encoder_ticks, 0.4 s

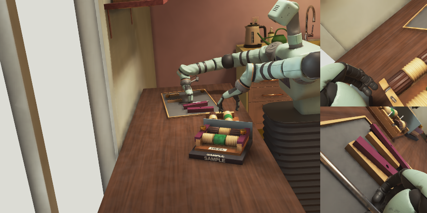R joints 71 53 -57 64 142 -92 -52, 574 -227 3, 0 0 -100, -12 99 0, 8, tips 15 25 90, 15 54 91, 5 37 62. L joints 92 103 -82 144 81 -58 92, 409 235 122, -1 -21 -98, -100 6 0, 52, tips 13 -7 105, 18 -71 105, 3 -72 105. Torso joints 209. Base. Camera 598 1672 625, 8 -95 -31, -100 -5 -8
2852,2650,1401,2771,3666,999,1456,8,15,25,90,15,54,91,5,37,62,3093,3215,1110,3687,2967,1386,3097,52,13,-7,105,18,-71,105,3,-72,105,209,0,0,2048

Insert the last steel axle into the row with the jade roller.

2851,2648,1401,2767,3665,1000,1454,3,15,29,90,15,50,92,5,37,63,3093,3214,1110,3685,2967,1385,3097,52,13,-7,105,17,-71,105,3,-71,105,209,0,0,2048
